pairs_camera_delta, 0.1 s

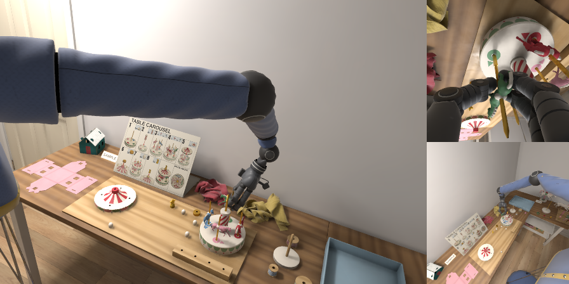R 72 252 1189, -54 80 26, -4 28 -96, 0, tips 0 -12 176, 15 9 177, -15 12 177. Base. Camera 1645, 10 -89 -45

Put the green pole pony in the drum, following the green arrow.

position x=+0 y=+1 z=+2 thumb thumb_x=+0 thumb_y=+0 thumb_z=-1 index index_x=+0 index_y=-1 index_z=+0 middle middle_x=+0 middle_y=+0 middle_z=+0
